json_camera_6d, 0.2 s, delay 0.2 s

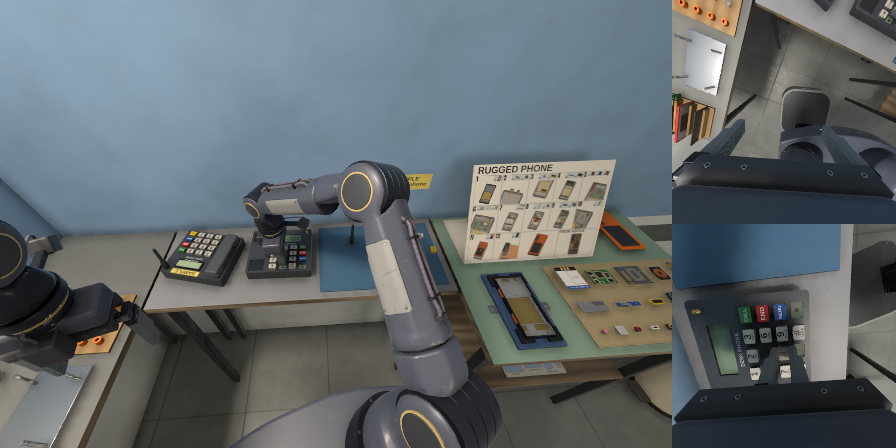R -158 99 808, 7 69 72, 5 72 -69, 14. L -333 183 396, 0 69 72, 94 -25 25, 110. Base. Camera 702, 0 -69 -72
{"right": {"position": [-0.158, 0.099, 0.808], "rotation": [0.997, -0.081, -0.015, 0.048, 0.718, -0.695], "gripper": 0.014}, "left": {"position": [-0.333, 0.183, 0.396], "rotation": [-0.355, -0.673, 0.650, 0.935, -0.254, 0.247], "gripper": 0.110}, "base": [0.000, 0.000, 0.000]}

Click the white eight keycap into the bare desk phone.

{"right": {"position": [-0.158, 0.098, 0.807], "rotation": [0.997, -0.080, -0.015, 0.048, 0.719, -0.694], "gripper": 0.025}, "left": {"position": [-0.333, 0.183, 0.396], "rotation": [-0.355, -0.672, 0.650, 0.935, -0.255, 0.247], "gripper": 0.110}, "base": [0.000, 0.000, 0.000]}
